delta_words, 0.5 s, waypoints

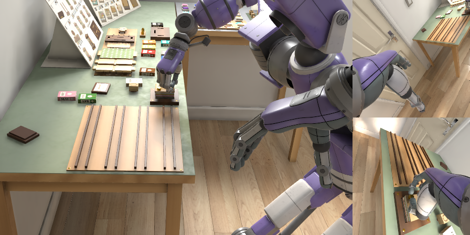R 9 640 1313, 0 100 0, -56 0 -83, 0, tips 13 36 107, 23 56 109, 6 44 70, -10 41 61. L 164 353 496, 0 100 1, 90 0 -44, 96, tips 15 12 123, 21 -106 124, 4 -106 125, -13 -107 122. Base. Camera 676, 2 49 87, 100 -4 0

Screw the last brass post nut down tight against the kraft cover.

R right 0 open 1t507502498i496497498m500500499r500501499 L left 1 away 1 tipaway 0 B500500500
